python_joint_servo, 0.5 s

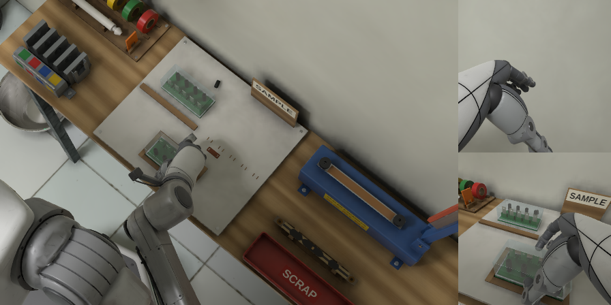R joints -11 42 -44 128 -12 -52 85, 415 -179 38, 14 44 -89, 97 -23 4, 33, tips 14 17 126, 17 84 126, 7 48 70, -11 46 62. L joints 73 53 -2 139 -120 88 -65, 442 55 699, 36 -89 -28, -91 -26 -33, 104, tips 9 10 133, 25 -112 135, 7 -113 135, -11 -113 131. Torso joints 880. Camera -13 -516 1665, 29 13 -95, 44 -90 1
right.servo_j([-0.195, 0.728, -0.769, 2.235, -0.204, -0.914, 1.490])
right.gripper.move(0.033)
right.move_thumb(0.014, 0.017, 0.126)
right.move_index(0.017, 0.084, 0.126)
right.move_middle(0.007, 0.048, 0.070)
right.move_ring(-0.011, 0.046, 0.062)
left.servo_j([1.278, 0.924, -0.035, 2.429, -2.100, 1.534, -1.131])
left.gripper.move(0.104)
left.move_thumb(0.009, 0.010, 0.133)
left.move_index(0.025, -0.112, 0.135)
left.move_middle(0.007, -0.113, 0.135)
left.move_ring(-0.011, -0.113, 0.131)
torso.move(0.880)

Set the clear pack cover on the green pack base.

right.servo_j([-0.195, 0.728, -0.769, 2.234, -0.204, -0.913, 1.490])
right.gripper.move(0.040)
right.move_thumb(0.012, 0.012, 0.130)
right.move_index(0.016, 0.088, 0.132)
right.move_ring(-0.011, 0.045, 0.063)
